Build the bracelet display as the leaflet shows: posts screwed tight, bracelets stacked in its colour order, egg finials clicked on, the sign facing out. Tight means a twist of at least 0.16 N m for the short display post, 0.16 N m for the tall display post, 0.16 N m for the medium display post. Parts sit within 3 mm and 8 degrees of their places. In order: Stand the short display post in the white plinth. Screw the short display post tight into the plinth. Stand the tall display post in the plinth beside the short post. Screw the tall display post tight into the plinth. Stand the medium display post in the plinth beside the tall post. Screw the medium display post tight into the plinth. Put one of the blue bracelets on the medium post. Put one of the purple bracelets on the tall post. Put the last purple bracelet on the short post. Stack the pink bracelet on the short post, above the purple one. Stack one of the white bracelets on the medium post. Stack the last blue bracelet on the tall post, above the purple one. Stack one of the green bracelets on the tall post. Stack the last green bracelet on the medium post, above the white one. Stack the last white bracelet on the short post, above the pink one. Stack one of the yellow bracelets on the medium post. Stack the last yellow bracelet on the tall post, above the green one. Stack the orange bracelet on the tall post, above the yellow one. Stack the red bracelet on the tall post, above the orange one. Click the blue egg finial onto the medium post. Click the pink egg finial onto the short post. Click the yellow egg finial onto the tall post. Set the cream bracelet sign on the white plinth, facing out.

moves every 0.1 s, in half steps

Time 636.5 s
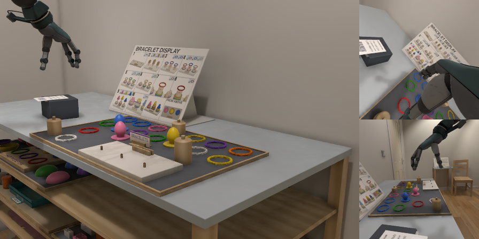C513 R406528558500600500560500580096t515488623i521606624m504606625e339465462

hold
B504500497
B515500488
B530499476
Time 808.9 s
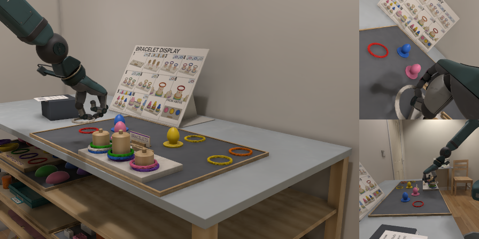C513 R442563514501600501574499567000t518537606i519554607m507543565e372457444

R571478422500526498500
R570480420498526500500
R570482420498526500500
R570484420500524498500
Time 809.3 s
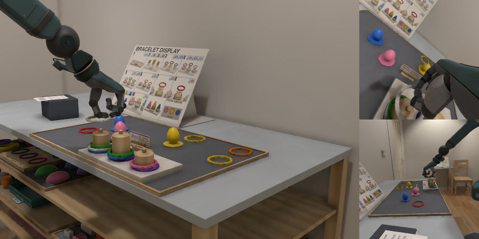C513 R456559498501600501586499552000t518537606i519554607m507543565e371456441

R570486418500524498500
R570488418500524498500
R570490418500524498500
R570492418500524498500
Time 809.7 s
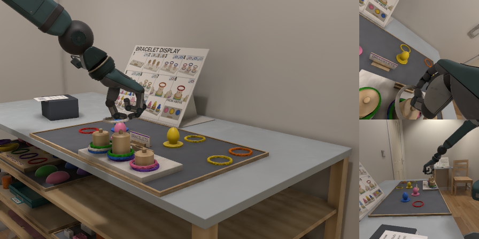C513 R470556482502600501593498536000t518537606i519554607m507543565e374457440

R570498416498522498500
R568504418498522498500
R561512425500520498500
R552518435500516498500
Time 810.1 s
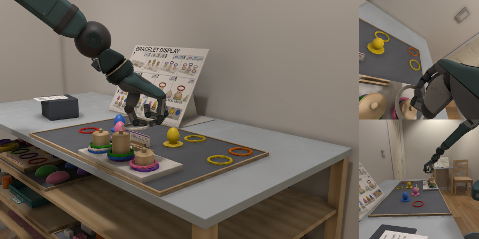C513 R484557467502600501598498521000t518537606i519554607m507543565e381458440

R537524454498510498500
R522526472
R508518487500502498500
R503506493
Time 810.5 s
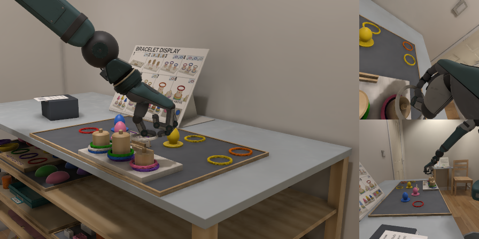C513 R488562463503600501598497518000t518537606i519554607m507543565e387459440

hold
hold
R500514498504506499500
R499526496508512499500
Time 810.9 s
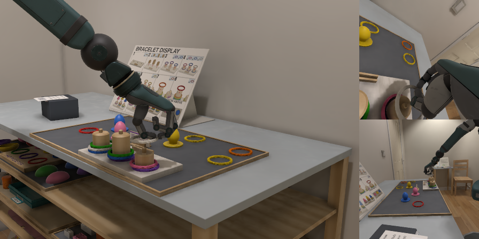C513 R488564462503600503599496515000t518537606i519554607m507543565e388459440

R500526498
R500518500502504500500
R500514500
R500510498500500500500t500502499m500501500
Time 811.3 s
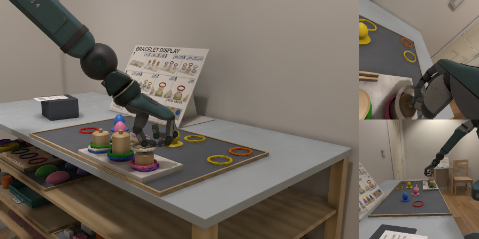C513 R488567462504600505599496512000t518537606i519554607m507543565e390460441

Rt500501500i500499500
R500500500t500499500i500501500m500499500
Rt500496501i500503500m500499500
Rt500495501i499505500
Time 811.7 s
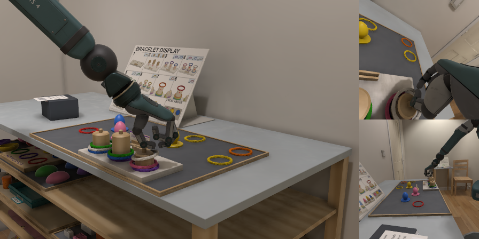C513 R488568462504600505599496512000t518535606i519556608m507543565e391460441

Rt500497500i499506500m500500503
Ri499505500m500500506
Rm500500506
Rm500500506
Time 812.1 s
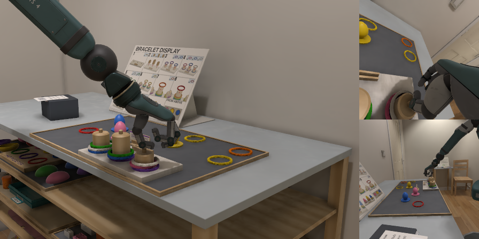C513 R488568462504600505599496512005t518533606i518562608m507543570e391460441

Rm500501503
Rt500499500m500500502
Rm500501502
hold
R500498500
R500486500
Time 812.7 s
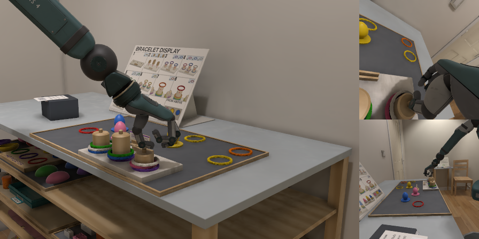C513 R488567462504600505599496512006t518532606i518562608m507544574e391460441

R502476502
R520478511498498502500
R543490526498494502500
R565508538498492502500
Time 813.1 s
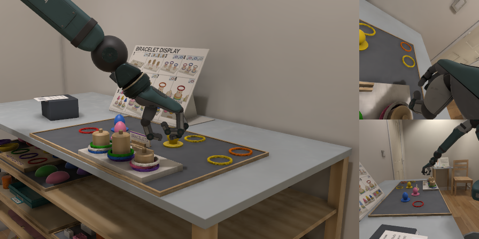C513 R494564466502600504599497515006t518532606i518562608m507544574e392461441

R579522548496490501500
R583534552496488501500
R581540550496490501500
R572544545498492500500
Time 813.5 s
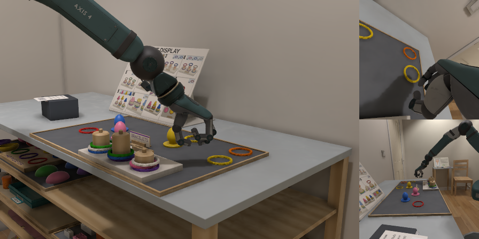C513 R511571476500600501597500523006t518532606i518562608m507544574e409470447

R561544539498494500500
R541540526
R523532515500498498500
R509516507
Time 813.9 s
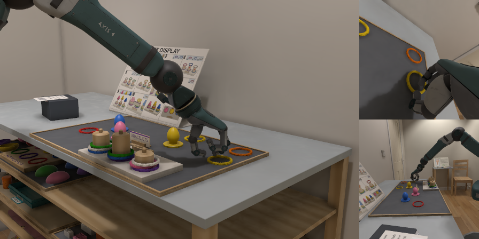C513 R519579481500600500597500525006t518532606i518562608m507544574e420479451

hold
hold
hold
R498512500
R498522500
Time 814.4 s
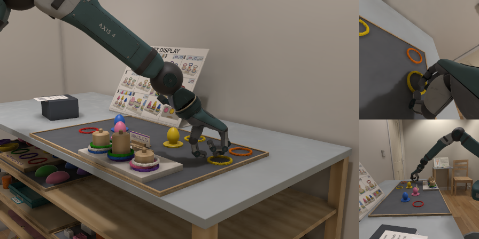C513 R519580481500600500597500525006t518532606i518562608m507544574e420479451

R498522500
R500514500
R500508500
hold
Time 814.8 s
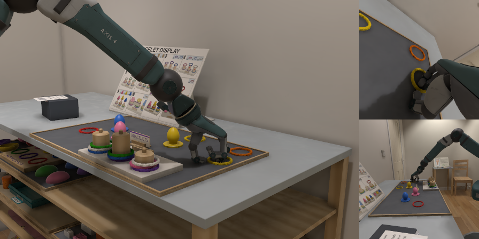C513 R519583481500600500597500525006t518532606i518562607m507544574e422481451

hold
Rt500505500i500496500
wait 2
Ri500496500
Ri501496500
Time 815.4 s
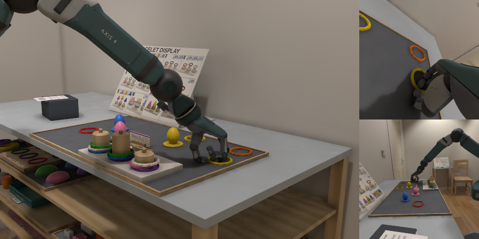C513 R519583481500600500597499525000t518537606i518558607m507544574e422481451

Rt500496500i501496500
Ri501495500
hold
Ri500496500
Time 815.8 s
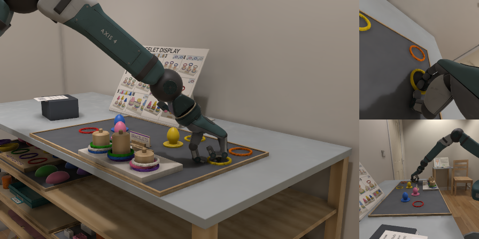C513 R519583481500600500597499525001t518533606i519554608m507544574e422481451

Rt500502500i500499500
Rt500505499i500498499m500500497
hold
R498498498i500497499m500500497
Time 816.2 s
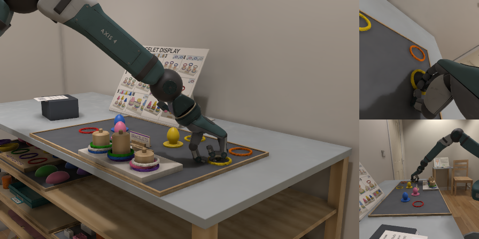C513 R519583481500600500597500525000t518535606i519553607m507544572e422481451

R498490498m500500497
R500482498m500500497
R500476500t501504499i501496498m500500497
R494472501t500504499m500500497
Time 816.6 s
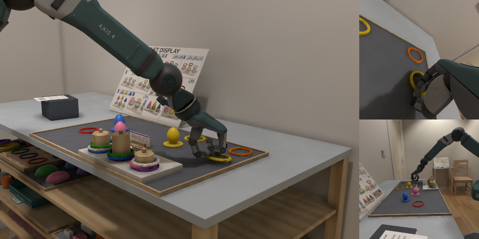C513 R519579481500600500597500525000t518536606i519553608m507544568e420479451

R480470503498498502500
R462470504498496502500m500500497
R444468507498496502500
R427468510499496504500
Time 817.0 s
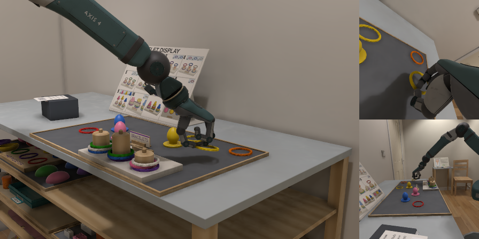C513 R509573482499600499596501528000t518536606i519553608m507544565e413473450

R415468514499494506500
R407468515499492506500
R405468513497492507500
R405470515497490507500
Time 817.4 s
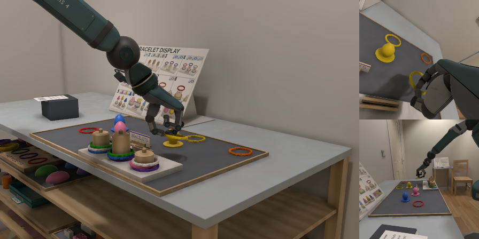C513 R489566484495600498594505533000t518536606i519553608m507544565e398464448

R405472515497490507500
R403474515497490509500
R403474515497490509500
R401478516497488507500
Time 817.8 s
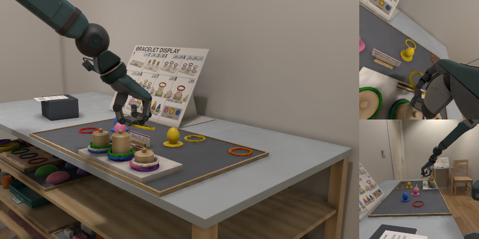C513 R469560487492600496591509541000t518536606i519553608m507544565e382458444

R402480518497486507500
R406482517497486507500
R413488516497488507500
R429496513499490506500
